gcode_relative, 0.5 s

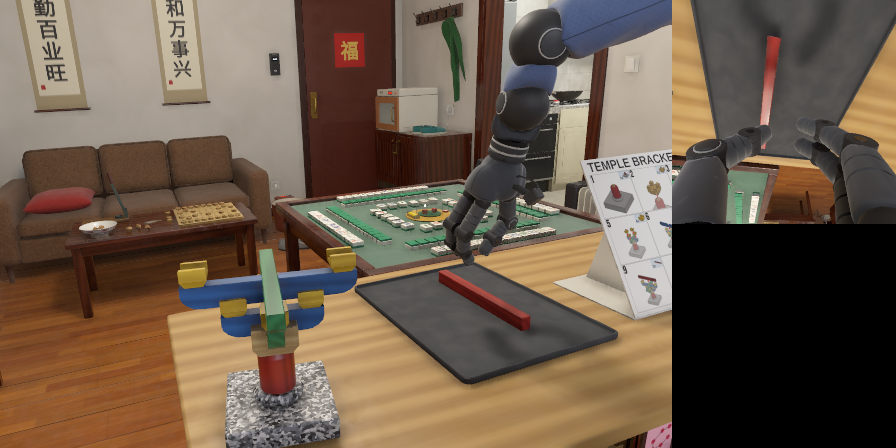R 813 -74 130, 28 10 -95, -21 98 4, 31, tips 0 -27 177, 15 26 178, -15 26 178. Base. Camera 61 411 430, 92 -28 -27, -30 -95 -4

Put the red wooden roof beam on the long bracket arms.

G91 G1 X16.5 Y-28.5 Z-45.9 A-0.1 B1.0 C-5.2 S30.4
